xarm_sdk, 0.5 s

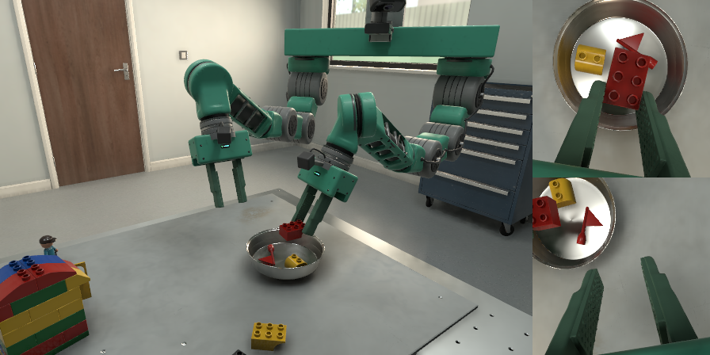R 676 -200 111, 23 29 -93, 79 -62 0, 39. L 647 -66 67, 35 -31 -88, -67 -75 0, 31. Base. Camera 1256 100 399, -88 -34 -34, -36 93 0
right.set_servo_cartesian([675.8, -200.4, 110.8, 179.9, -22.0, 51.9])
right.set_gripper_position(316)
left.set_servo_cartesian([647.2, -66.4, 67.0, 180.0, -28.1, -41.7])
left.set_gripper_position(256)
base.move(0.0, 0.0, 0.0)

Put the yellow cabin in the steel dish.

right.set_servo_cartesian([676.0, -199.8, 110.8, 179.9, -22.1, 51.9])
left.set_servo_cartesian([647.5, -69.3, 64.8, 180.0, -28.1, -40.5])
left.set_gripper_position(0)
